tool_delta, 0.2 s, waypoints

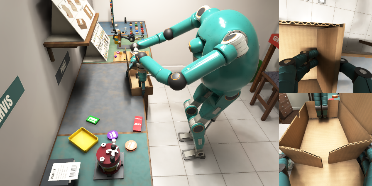R -10 812 1210, 10 49 -87, -99 0 -12, 126, tips 0 -81 142, 12 81 142, -12 79 144. L 23 809 1005, 3 99 -13, 13 -13 -98, 26, tips 0 21 146, 12 -23 147, -12 -23 147. Base. Camera 838, 0 63 77, 100 0 0

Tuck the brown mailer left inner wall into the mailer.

R500500500500500500499t500501501i500498501m500500500 L500500501500500500496t500496498i500504499m500505499 B500500500
